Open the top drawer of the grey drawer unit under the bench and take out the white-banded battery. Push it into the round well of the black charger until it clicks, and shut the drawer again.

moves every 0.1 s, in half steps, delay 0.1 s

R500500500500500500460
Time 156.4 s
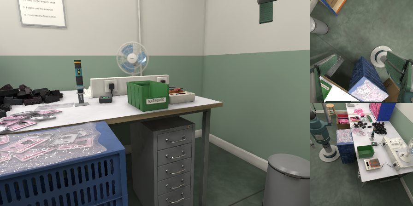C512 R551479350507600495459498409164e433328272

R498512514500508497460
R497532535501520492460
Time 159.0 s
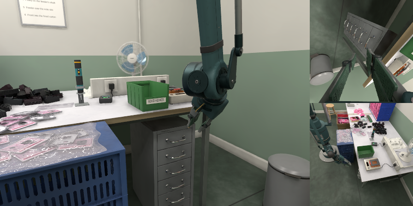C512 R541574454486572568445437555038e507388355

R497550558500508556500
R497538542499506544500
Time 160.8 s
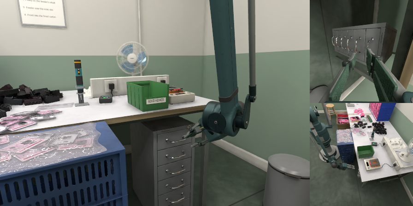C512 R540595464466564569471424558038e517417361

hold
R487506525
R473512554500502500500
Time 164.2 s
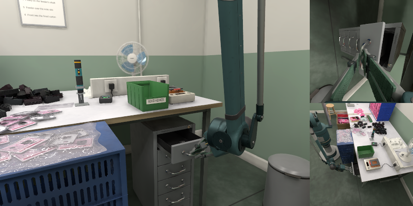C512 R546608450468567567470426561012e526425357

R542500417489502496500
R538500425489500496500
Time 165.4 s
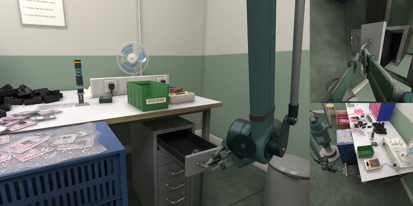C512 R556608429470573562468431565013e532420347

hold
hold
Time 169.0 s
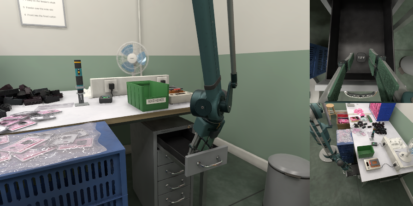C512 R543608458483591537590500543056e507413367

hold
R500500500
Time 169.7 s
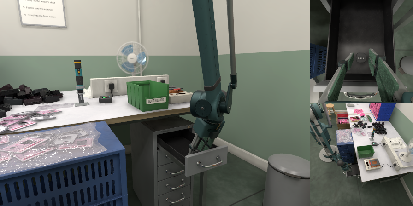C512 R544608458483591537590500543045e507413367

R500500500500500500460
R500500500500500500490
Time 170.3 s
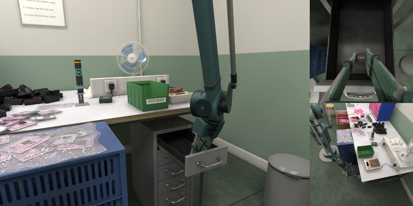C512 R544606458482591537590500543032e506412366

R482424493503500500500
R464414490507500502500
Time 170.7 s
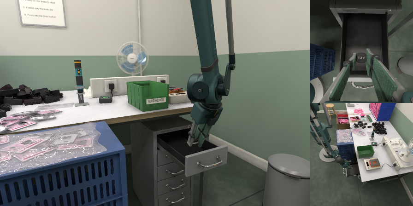C512 R536588455481590540590500543032e498396359

R414432478516500508500
R413434476516498511500
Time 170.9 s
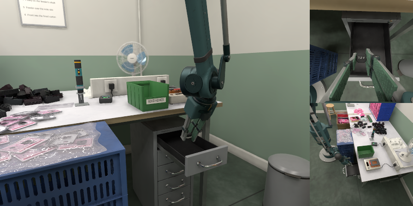C512 R527580453480587546591498542032e493389355

R416432477516498511500
R416432477516498511500
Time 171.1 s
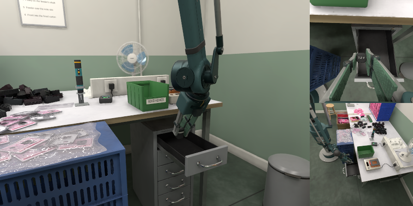C512 R517573450478583550591499542032e489383351

R416432479515498509500
R416434479515498509500
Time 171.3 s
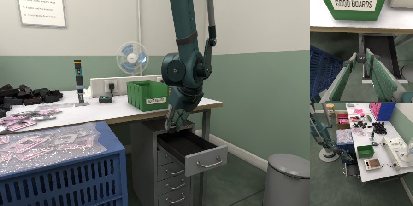C512 R508565448476580555591499542032e484377347

R414434481516498511500
R414434483516498511500
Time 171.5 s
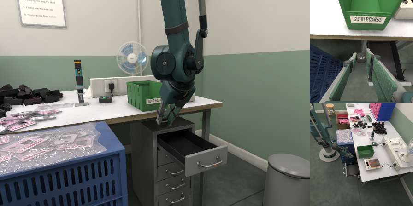C512 R499558446474576559591499542032e478371342

R413434489513498510500
R411436493512498509500
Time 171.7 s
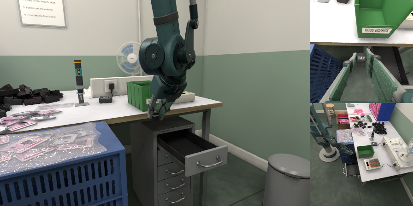C512 R489550444472573562591499542032e472366338

R410436501511498507500
R410440514509498505500
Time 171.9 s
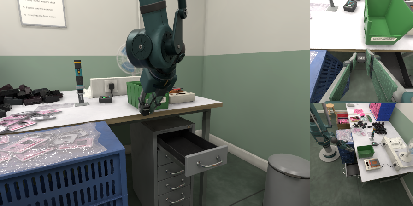C512 R479543444470571564590499543032e465361333

R414450536505498504500
R420462557501498502500
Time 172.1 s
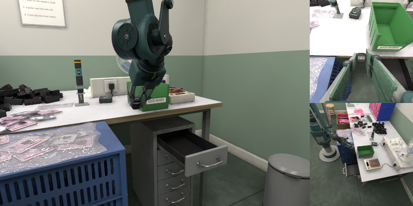C512 R470538448470570565590499543032e458358330

R428474574494498499500
R435484586493500498500
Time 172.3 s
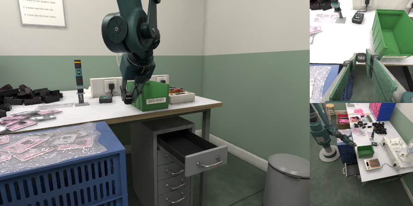C512 R462534455470572562590500543032e452356330

R441492594492500496500
R445496596491500495500
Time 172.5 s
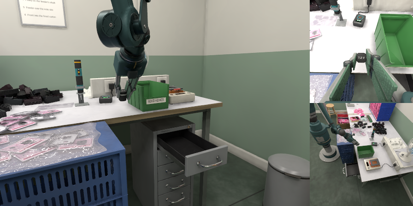C512 R455533465472575559590500543032e448357333

R450500599489500496500
R452500601489500496500
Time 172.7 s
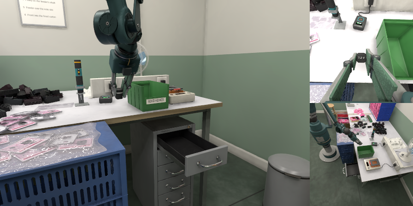C512 R449533476473579555590500543032e445359337

R454502601489500493500
R454504601489500493500
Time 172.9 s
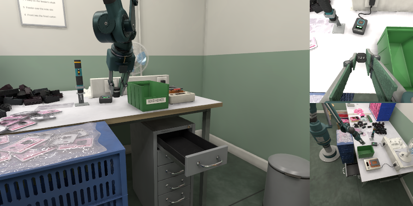C512 R444533487475583550590500544032e442362343

R456504603489500493500
R456504603489500493500
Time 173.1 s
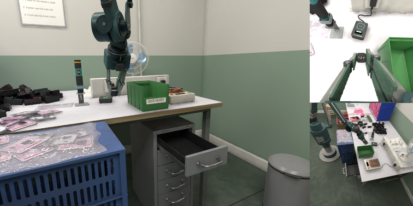C512 R439534498477586545590500544032e439365349

R454504601489502493500
R458506596491502495500
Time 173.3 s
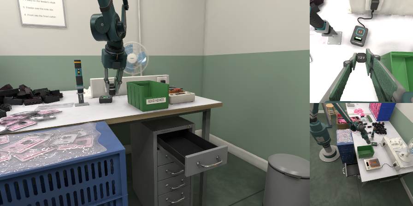C512 R434534509480589541590500544032e436370356

R466504577494500495500
R476504554496500498500
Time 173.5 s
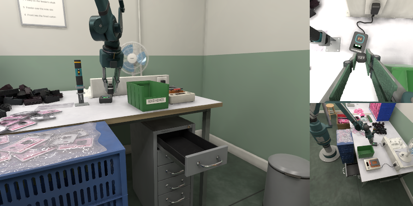C512 R430535517482591537590500544032e434375362

R489502529
R499502511
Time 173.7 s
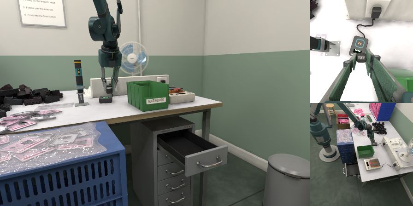C512 R428535521482592536590500543032e433377365

hold
hold
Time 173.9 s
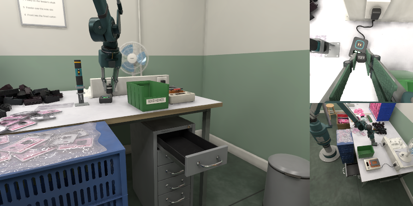C512 R428535521482591537590500543032e433376364

R501500502499500498500
hold
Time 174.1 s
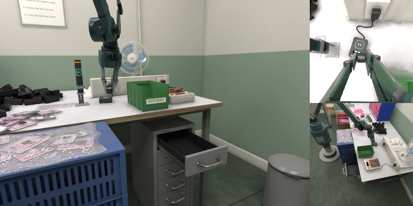C512 R428535521482591537590500543032e433376365

R495500509
R483502523
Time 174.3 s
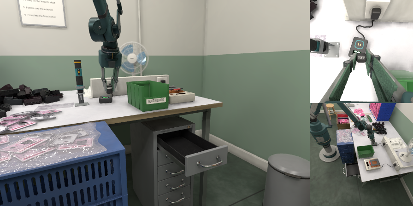C512 R428535522482591537590500543032e433377365

R474504538
R469506545
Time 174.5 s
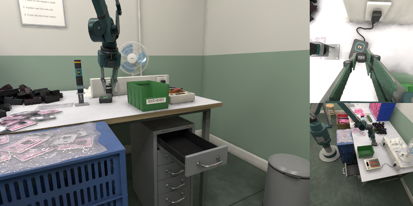C512 R425535526483592536590500543032e431379368

R470508543
R475512537
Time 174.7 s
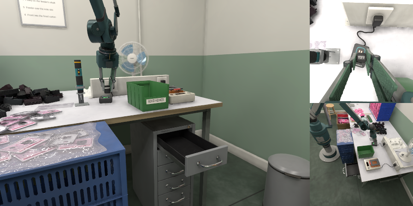C512 R421536531483592535590500543032e430382371

R483518523
R491518512
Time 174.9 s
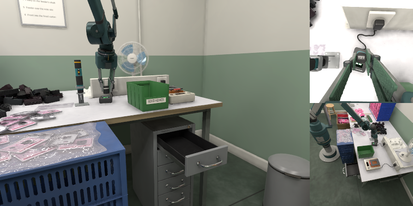C512 R419538534483592536590500543032e429385373

R498516501
R500514500
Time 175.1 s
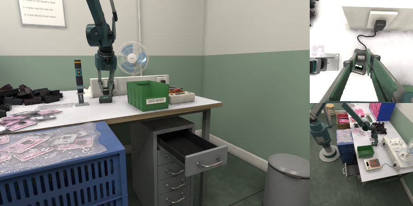C512 R419540534483591537590500543032e429385374

R500512500
R500512500
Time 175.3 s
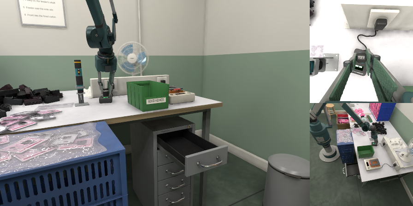C512 R419541534483591537590500543032e429386375

R500514500
R500522500
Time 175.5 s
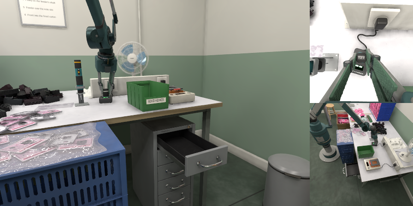C512 R419541534482591537590500543032e429386375

R501528502
R500534500
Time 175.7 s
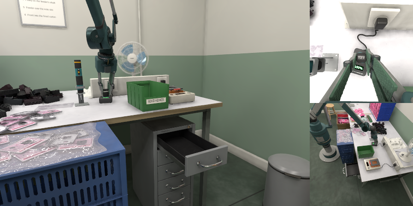C512 R419542534482591537590500543032e429386375

R500536500
hold
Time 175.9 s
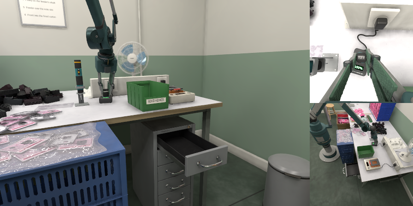C512 R419542534482591538590500543032e429386375

R501532502
R501522502
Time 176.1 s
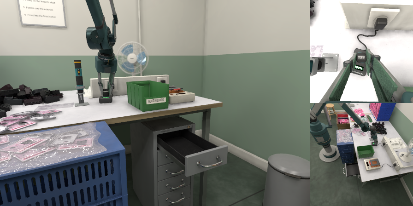C512 R419542534482591538590500543032e429386375

R500514500
R500508500
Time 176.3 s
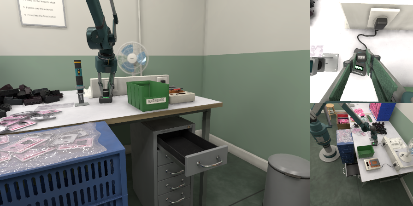C512 R419542534482591538590500543032e429386375

R500504500
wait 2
R500504500497500500518
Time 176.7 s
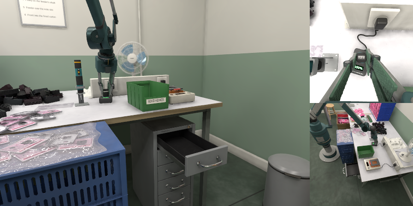C512 R419542534482591538590500543032e429386375

hold
hold
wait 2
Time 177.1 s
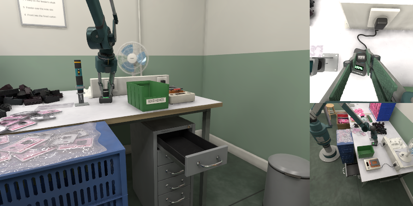C512 R419542534482591538590500543032e429386375

hold
R500500500
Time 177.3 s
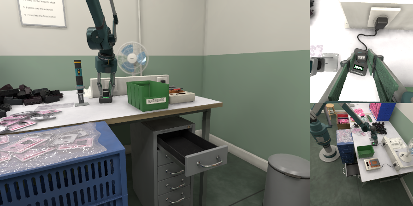C512 R419542534482591537590500543050e429387375

hold
R502484499
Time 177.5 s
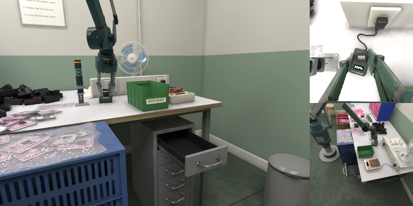C512 R419542534482591537590500543050e429387375

R504456495
R510444474504496499500
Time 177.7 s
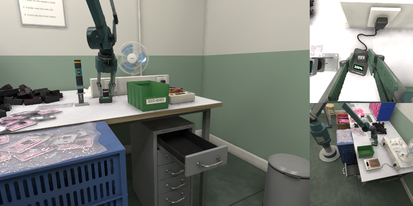C512 R419540534482591536590500543050e429384373

R523454444512490499500
R534474420516484498500
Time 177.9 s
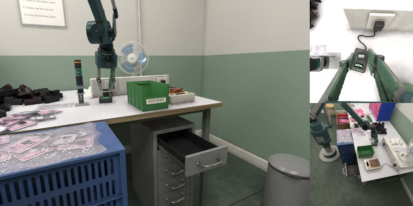C512 R421533530482591538589499546050e431378367

R540498408517482499500
R544514403519480498500
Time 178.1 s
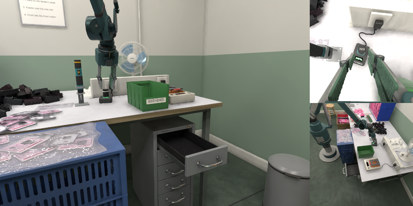C512 R425531521480588543586495551050e433372360

R544516400518480497500
R542516401518480497500
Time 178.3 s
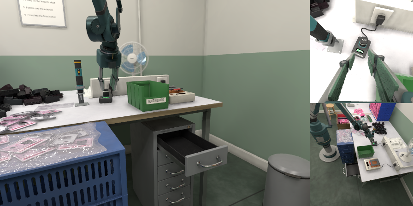C512 R430533510477584549582489556050e436368354

R542518401516480495500
R544518403516482495500
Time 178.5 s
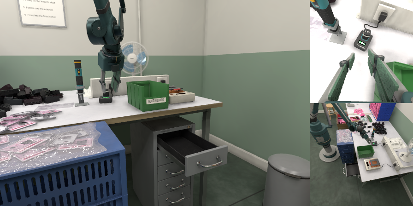C512 R434535499475580554577483561050e439365349

R546516403515482493500
R549514404514482492500
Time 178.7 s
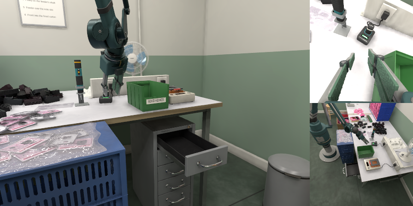C512 R439536488473576558573477564050e442363345

R549512404514482492500
R550510405513482490500
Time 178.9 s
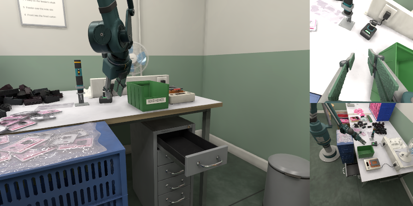C512 R444538477471573562568470567050e446362342

R554510407511482489500
R560506411507484487500
